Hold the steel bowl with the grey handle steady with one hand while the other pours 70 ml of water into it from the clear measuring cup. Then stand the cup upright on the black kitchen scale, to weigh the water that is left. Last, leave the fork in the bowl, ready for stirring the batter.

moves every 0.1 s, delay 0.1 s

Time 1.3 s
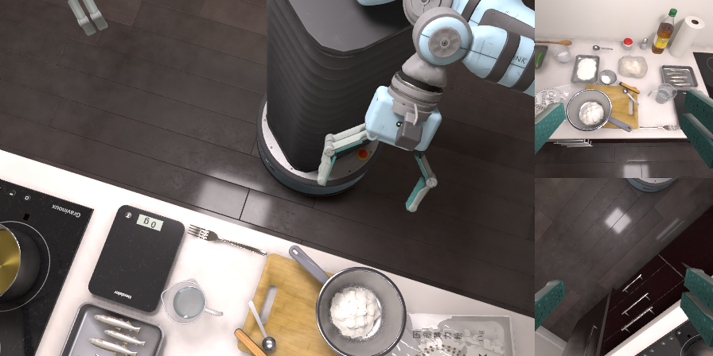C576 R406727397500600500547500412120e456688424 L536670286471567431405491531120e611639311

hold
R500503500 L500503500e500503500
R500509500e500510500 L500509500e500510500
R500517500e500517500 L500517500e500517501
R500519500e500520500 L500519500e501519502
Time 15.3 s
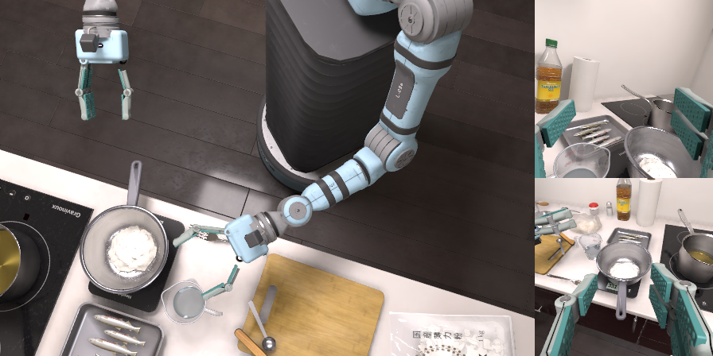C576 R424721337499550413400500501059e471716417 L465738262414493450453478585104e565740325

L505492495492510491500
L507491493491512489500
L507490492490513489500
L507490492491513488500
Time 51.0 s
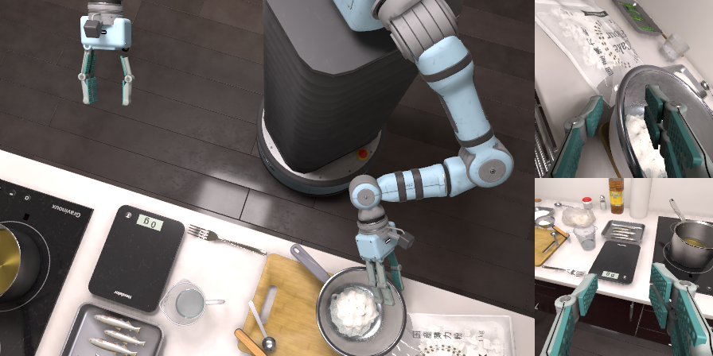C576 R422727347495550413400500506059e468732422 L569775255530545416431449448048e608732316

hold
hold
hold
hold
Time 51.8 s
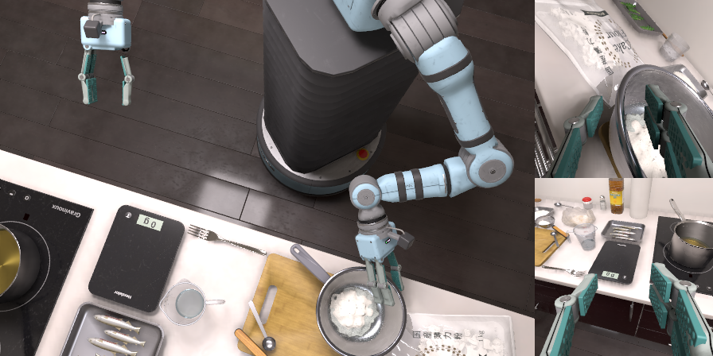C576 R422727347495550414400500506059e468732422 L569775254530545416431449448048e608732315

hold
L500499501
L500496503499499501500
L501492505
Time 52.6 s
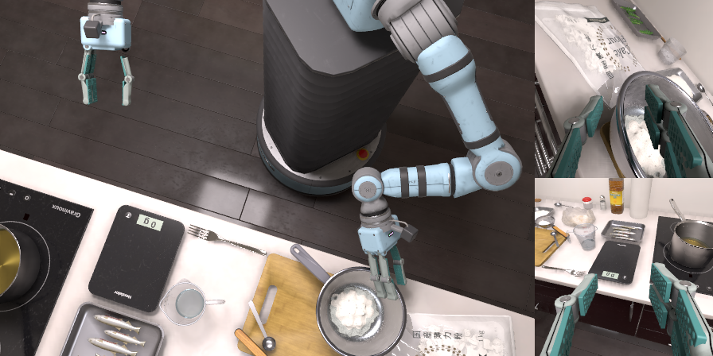C576 R422727347495550414400500506059e468732422 L570769258529545416432448448048e610725312

L500482508498504497500
L497486501497507495500
L494490492494509494500
L491493487492512493500
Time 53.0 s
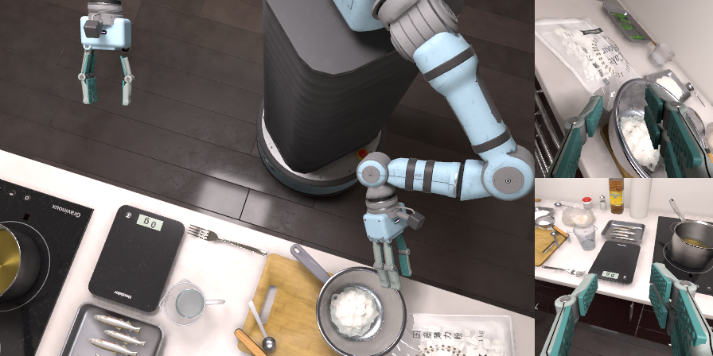C576 R422727347495550414400500506059e468732422 L570762262525542413427448455048e608711304

L488494485491514492500
L486493485490515492500
L483491486489515492500
L480490487488516493500
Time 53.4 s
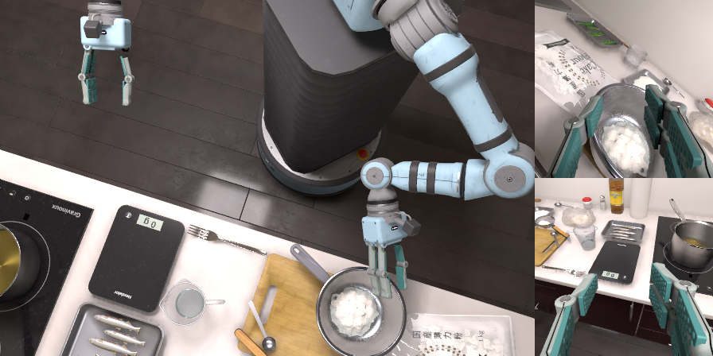C576 R422727347495550414400500506059e468732422 L565759256512529405415453475048e611713306

L477490487488516494500
L476490488489516494500
L473490489489517495500
L470490491489517496540
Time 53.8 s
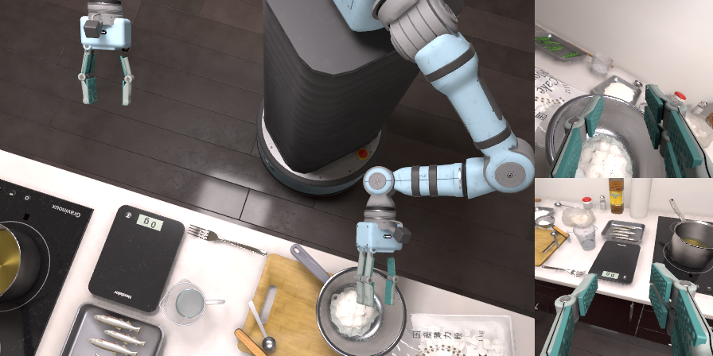C576 R422727347495550414400500506059e468732422 L556755250493513401409459501048e612718310

L467490493490517496540
L465491494490518496540
L463492495491519496540
L462494496492519496528
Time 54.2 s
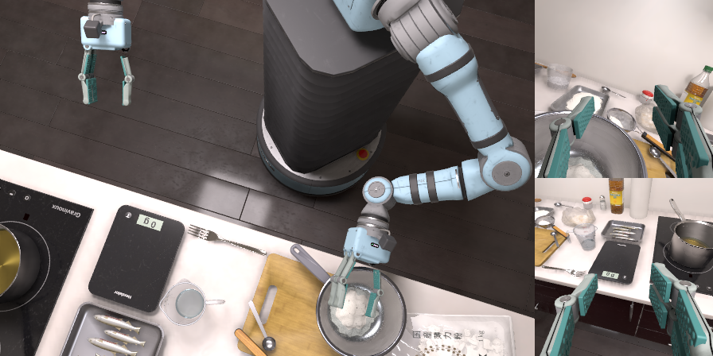C576 R422727347495550414400500506059e468732422 L543751246470499404410467528076e612723312

L461496498494519496500
L459498499495519496500
L458500501496520495500
L459502502497520494500
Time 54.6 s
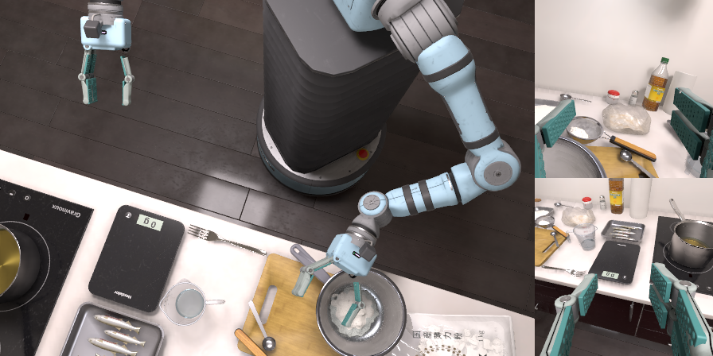C576 R422727347495550414400500506059e468732422 L524749245444492417420477556104e607730313

L459506503499519493500
L461509504501518492500
L463511505502517491500
L466512505503515490500
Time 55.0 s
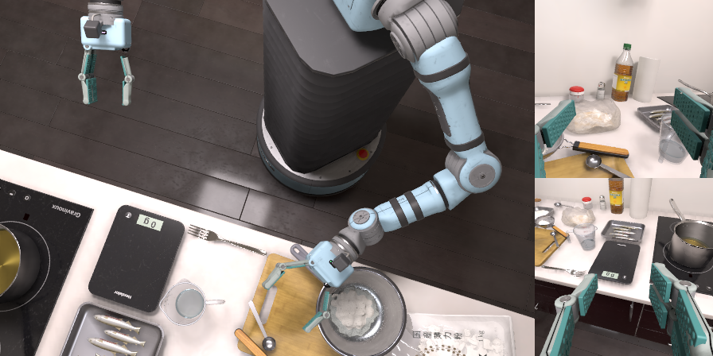C576 R422727347495550414400500506059e468732422 L509751246426496432434485573104e601735313

L474511505504512491500
L481510504503509492500
L486508504502507494500
L485505505502507495500
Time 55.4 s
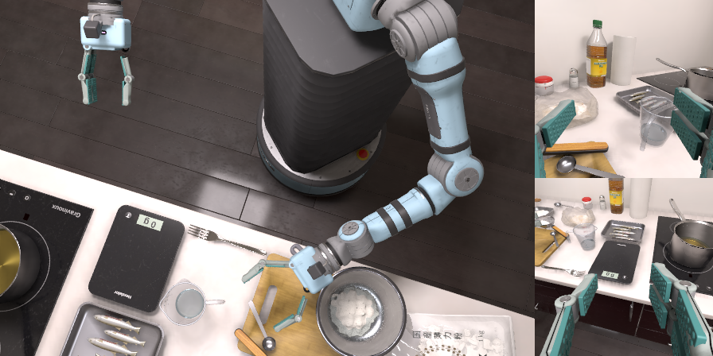C576 R422727347495550414400500506059e468732422 L498755247416508446445490583104e595738312

L483508505503507493500
L478514506504507489500
L474518507504508485500
L472518507503507483500
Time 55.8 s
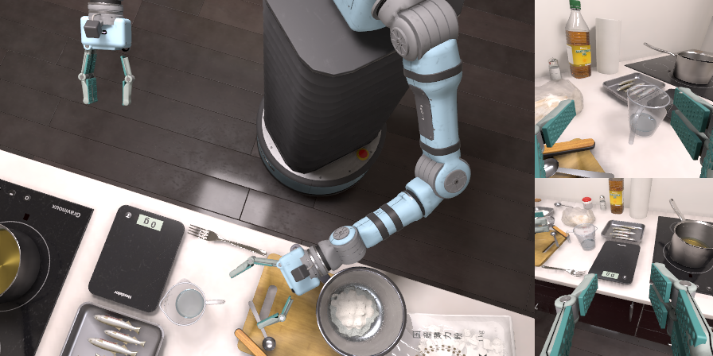C576 R422727347495550414400500506059e468732422 L490759250413518455453492588104e588741311

L472516508502507482500
L474514506501504481500
L478511505500502482500
L482506504499501484500
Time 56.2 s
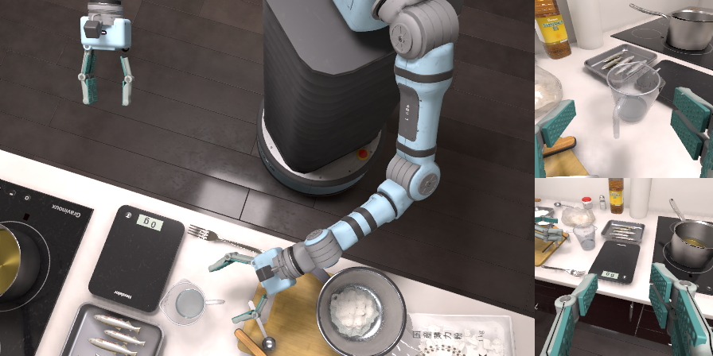C576 R422727347495550414400500506059e468732422 L479766252416541463460501592104e574744311

L487503502499500487500
L491500500499499491500
L495499500499499494500
hold
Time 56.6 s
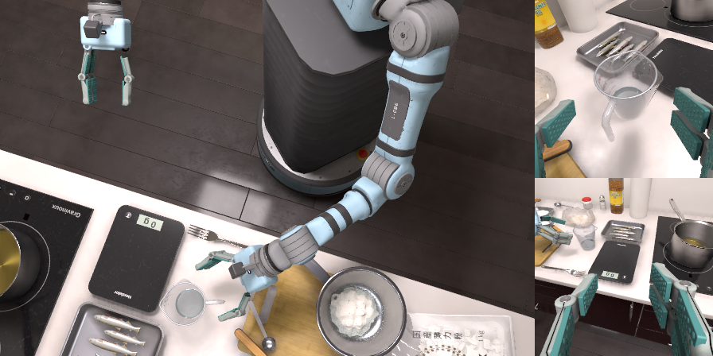C576 R422727347495550414400500506059e468732422 L473768253426555462461510592104e562744312

hold
hold
hold
hold
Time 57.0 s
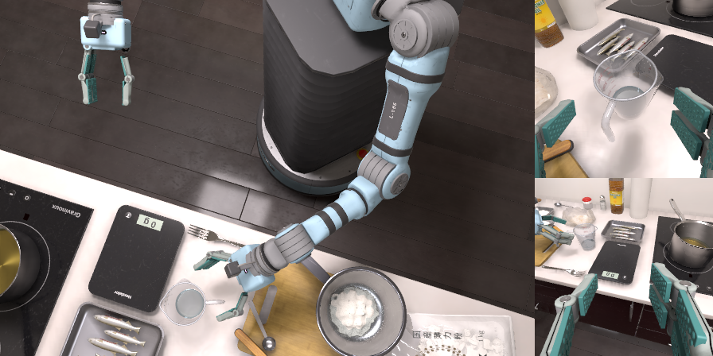C576 R422727347495550414400500506059e468732422 L472768253427557462461511591104e561744312

L499500501
hold
hold
L500500500
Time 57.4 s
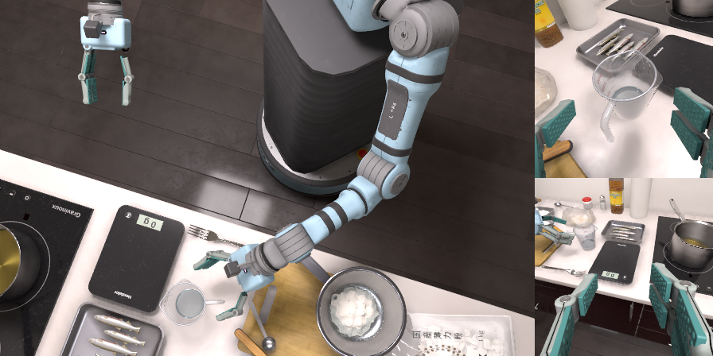C576 R422727347495550414400500506059e468732422 L472768253427557462461511591104e561744312

hold
L499501500
L497503499
L493506496
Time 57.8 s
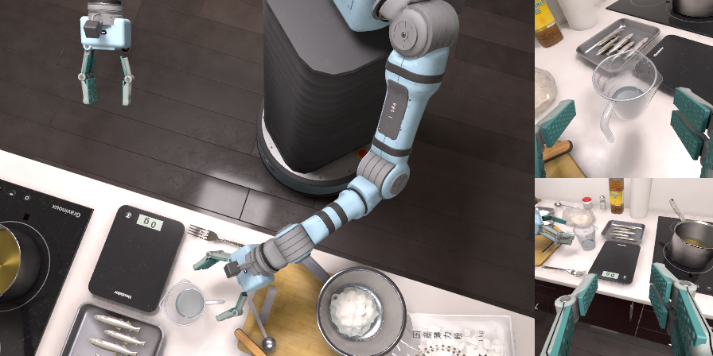C576 R422727347495550414400500506059e468732422 L472769253427557462461511591104e560744312

L488509494
L485512492
L483514491
L482514491
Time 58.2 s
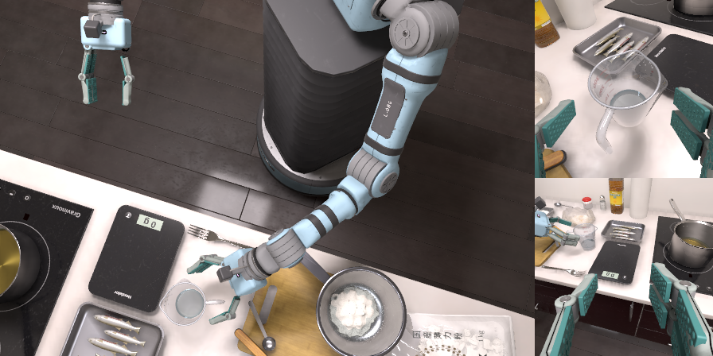C576 R422727347495550414400500506059e468732422 L467772251427557462461511592104e554743313

L484512492
L486511493
L489508494
L492506495
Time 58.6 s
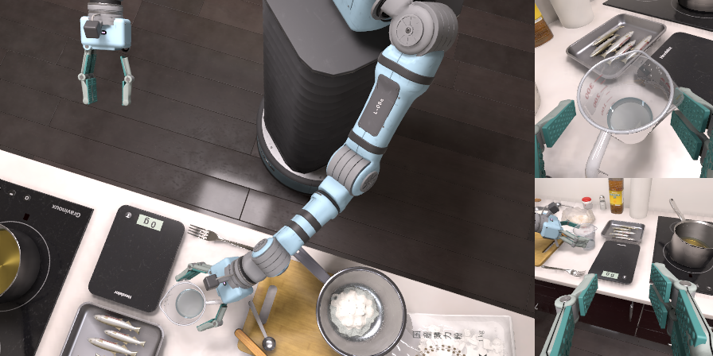C576 R422727347495550414400500506059e468732422 L460778247427557462461511592104e543739313

L495504497
L496503499
hold
hold
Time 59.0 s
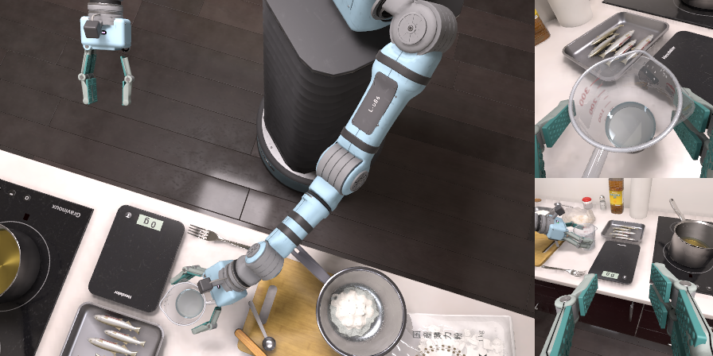C576 R422727347495550414400500506059e468732422 L458780246427557462461511591104e538735312

hold
L501500500500500500473
hold
hold
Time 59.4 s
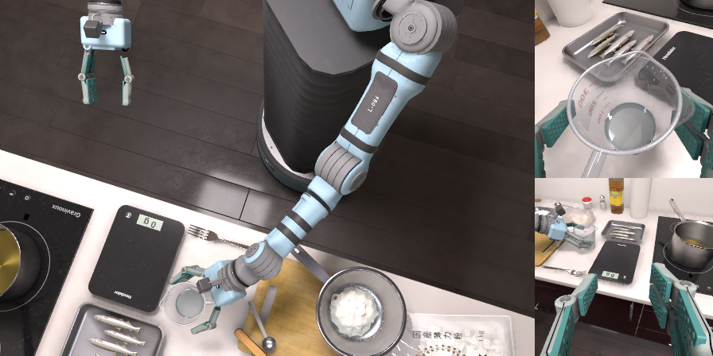C576 R422727347495550414400500506059e468731422 L457780246427557462461511591103e538735312

hold
hold
hold
hold
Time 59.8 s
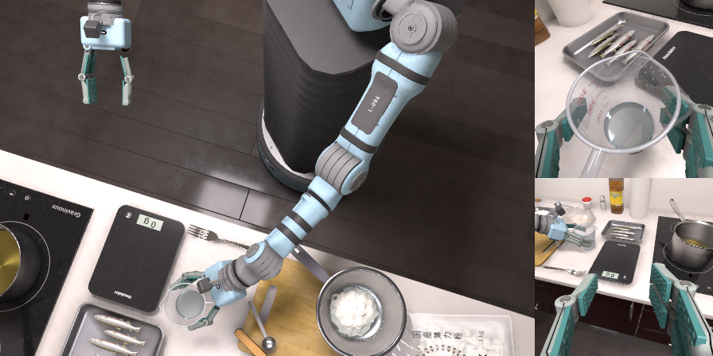C576 R422727347495550414400500506059e468732422 L458780246427557462461511591082e538735312

L500500500500500500490
hold
hold
hold
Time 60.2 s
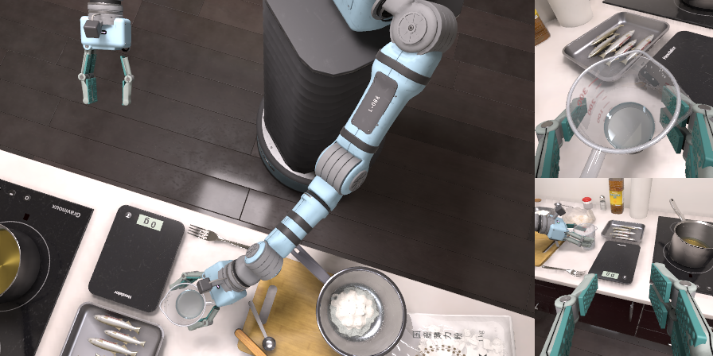C576 R422727347495550414400500506059e468732422 L458780246427557462461511591082e538735312

hold
L500496500
L500492500
L498486501
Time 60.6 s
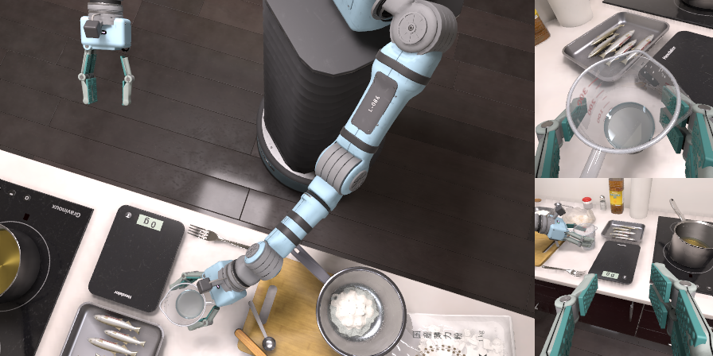C576 R422727347495550414400500506059e468732422 L458780246427557462461511591082e538735312

L496482504
L490480510500502500500
L483481518500503501500
L475487525500504501500
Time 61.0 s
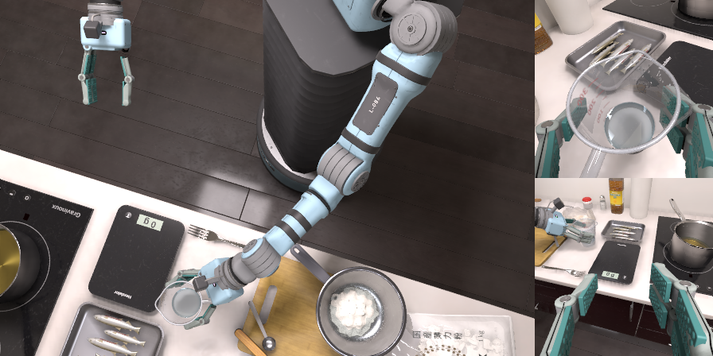C576 R422727347495550414400500506059e468731422 L456773247427557463462511592082e539736312

L469492530500506500500
L466496532500507500500
L466499533500506500500
L469501531500505501500
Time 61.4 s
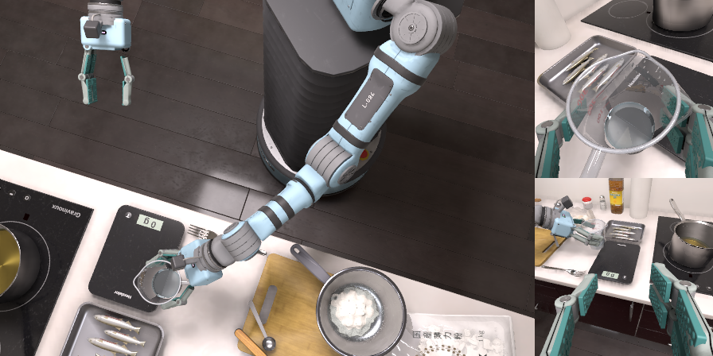C576 R422727347495550414400500506059e468732422 L444770259424557468468511594082e532736317

L474504527500505501500
L480507521500504500500
L484510517500503500500
L489510512500502500500
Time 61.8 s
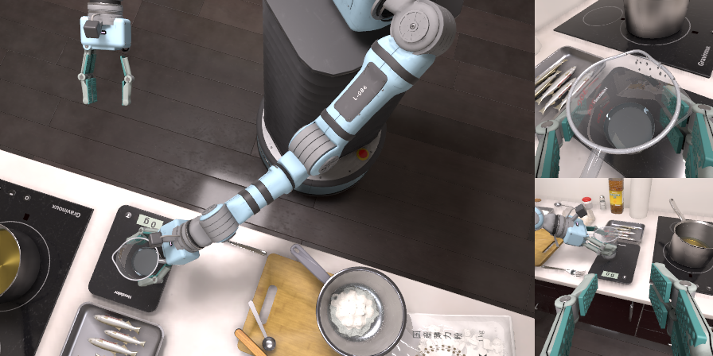C576 R422727347495550414400500506059e468732422 L432772270422557473475511596082e524734322

L494508507500502500500
L497505503
L499504501501500500522
hold
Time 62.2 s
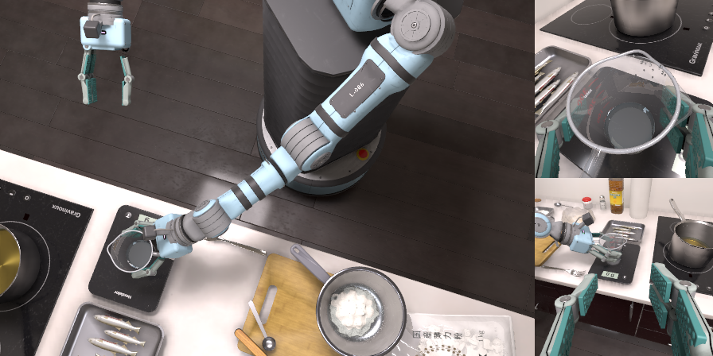C576 R422727347495550414400500506059e468732422 L428775273421557475477511597082e521731323

hold
hold
L501500500
L503498501
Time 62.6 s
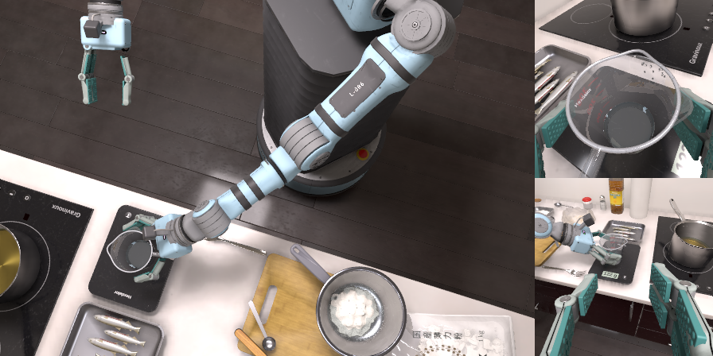C576 R422727347495550414400500506059e468732422 L428776273422557475477511597104e520730323

L507495502
L512491503
L517487505
L522484508
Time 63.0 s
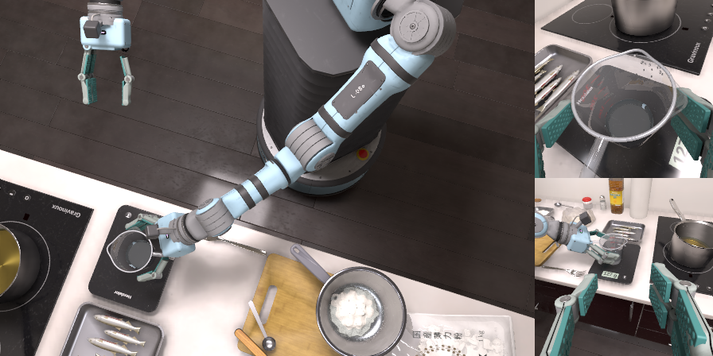C576 R422727347495550414400500506059e468731422 L431774274422557475477511597104e524736324

L525483509
L524483508
L519486507
L513490504
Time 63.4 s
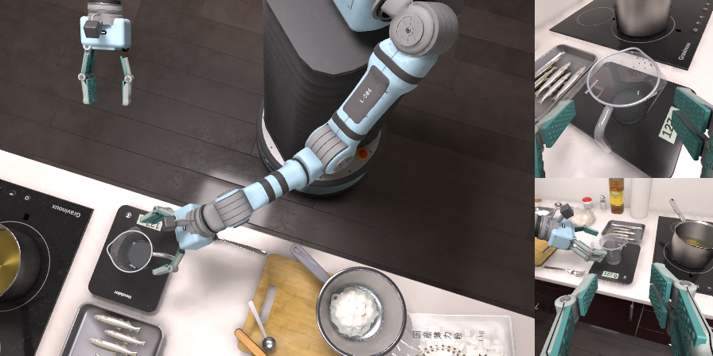C576 R422727347495550413400500506059e468731422 L441767277422557474476511597104e535745325

L508493503
L504496501
hold
hold
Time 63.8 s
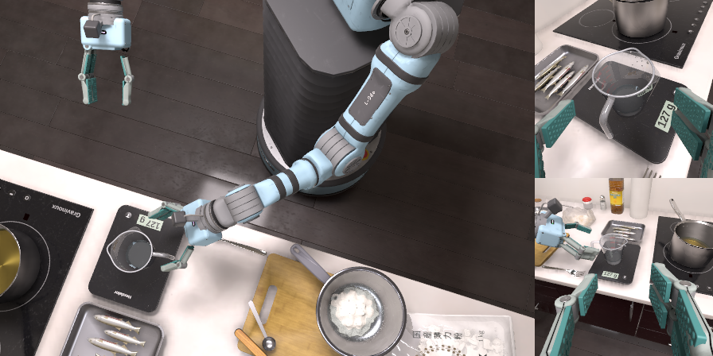C576 R422727347495550414400500506059e468731422 L445764279422557475477511597104e539747325

hold
R500499500
R500494500e499494500 L500495501e500496500
R500486500e499486500 L500486501e500487500
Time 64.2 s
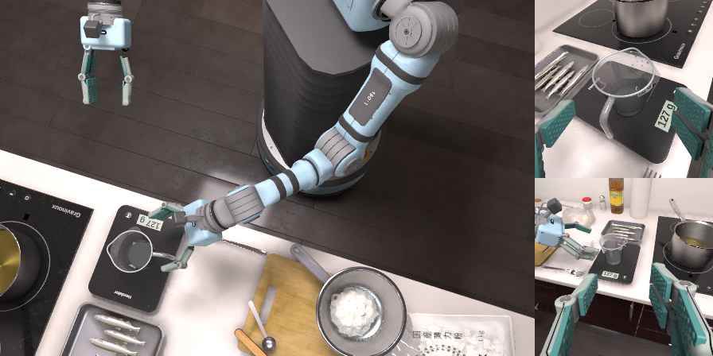C576 R422727347495550414400500506059e468731422 L445764278422557475477511597104e539747325

R500478500e499478500 L500477500e500479500
R501474501e499475500 L501474500e500476499
R501475501e499476500 L501475501e500477500
R500480500e500478501 L500480501e500478501
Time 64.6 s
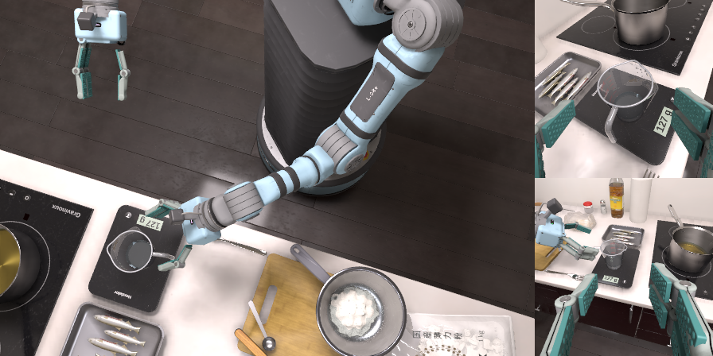C576 R422719347495550414400500506059e468724421 L445756278422557475477511597104e539740324

R500489500e501485501 L500489500e501484501
hold
hold
hold
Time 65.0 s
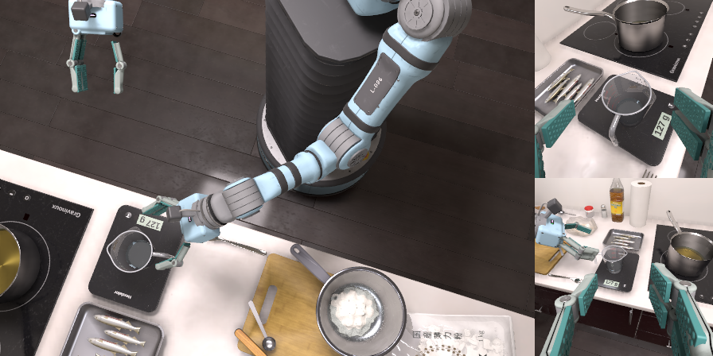C576 R422713347495550414400500506059e468717422 L445750279422557475477511597104e539733325

hold
hold
L503501501500501498460
L507504501500503496460
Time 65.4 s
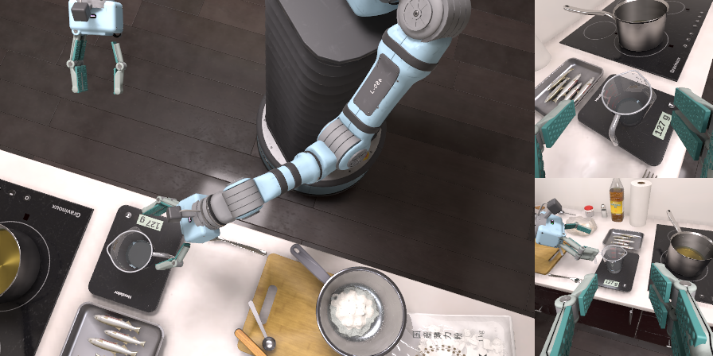C576 R422713347495550414400500506059e468718422 L445750279422557475477511597104e539733325

L512508500500504493460
L517513500501506489460
L521516501502507486460
L524518501502508485475
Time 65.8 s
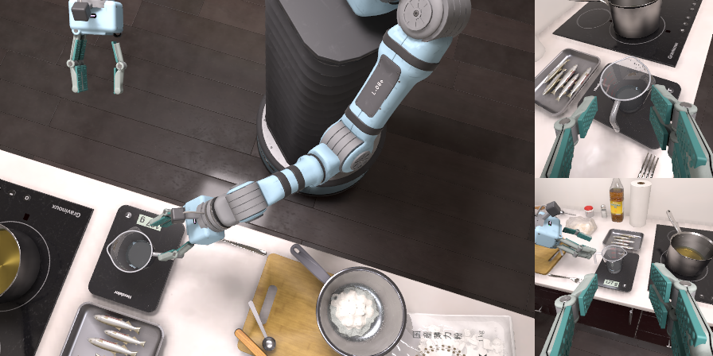C576 R422713347495550413400500506059e468718421 L450754279426564480484512598050e541733323

L526519501502509483500
L527519501501509483500
L526519501501508483500
L526519501502508483500
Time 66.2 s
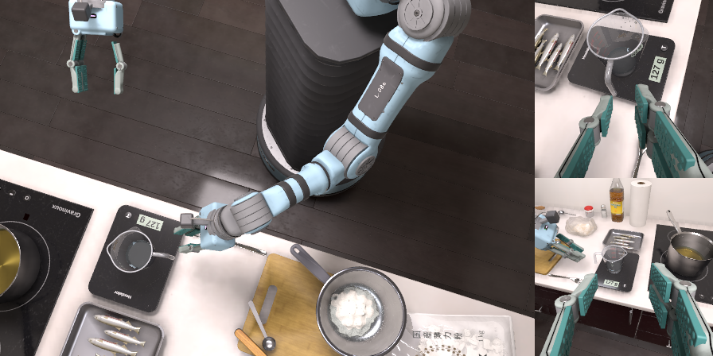C576 R422713347495550414400500506059e468718421 L460761279441580489498512599025e542731319

L526519501502509483500
L527519500502509483500
L527518500502509483500
L527518501502509483500
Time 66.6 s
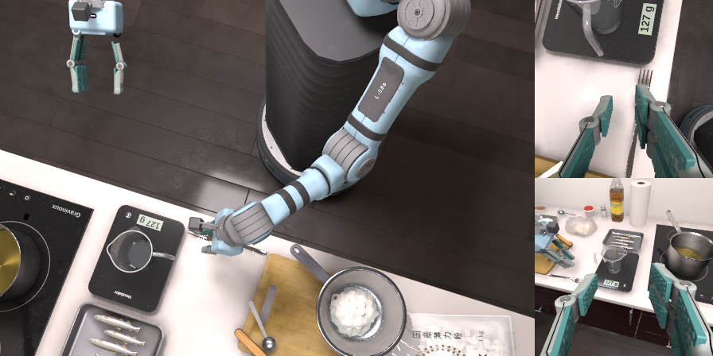C576 R422713347495550414400500506059e468718421 L471770279460592497513509599025e541729317

L524516501501507484500
L520514501501506487500
L514510501500505490500
L509506501500503493500
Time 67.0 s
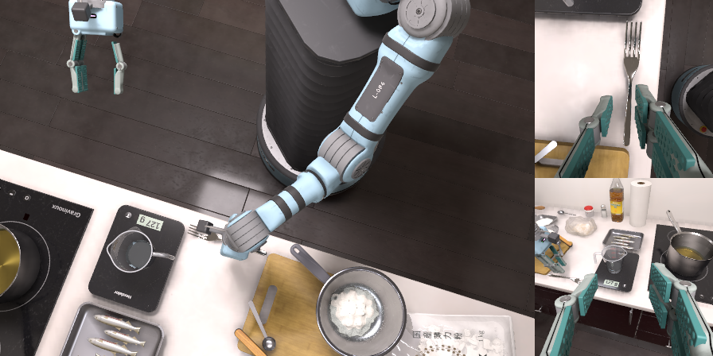C576 R422713347495550414400500506059e468718421 L481777280480598503525502597025e538726317

L505503501
hold
hold
hold
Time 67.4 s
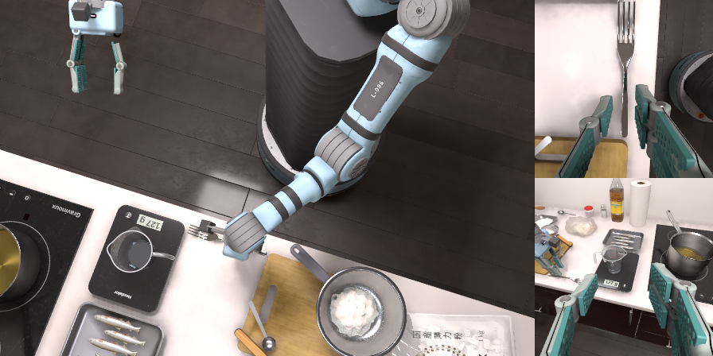C576 R422713347495550414400500506059e468718421 L484778280487599504528500596025e537726317

L500502500
L500506500
L500511500
L500515500
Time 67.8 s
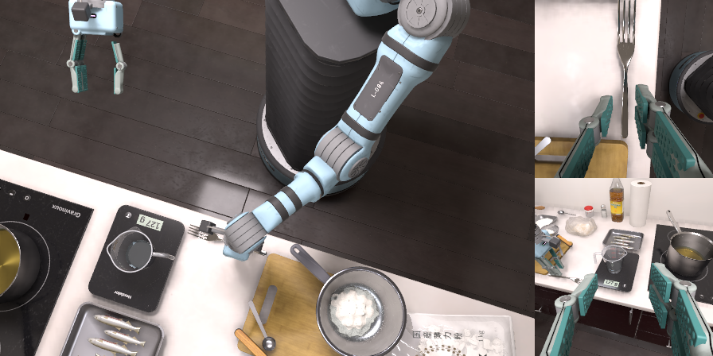C576 R422713347495550414400500506059e468718421 L484780280487599504528500596025e537726317

L500517500500501500500
L500516500
L500513500
L500508500
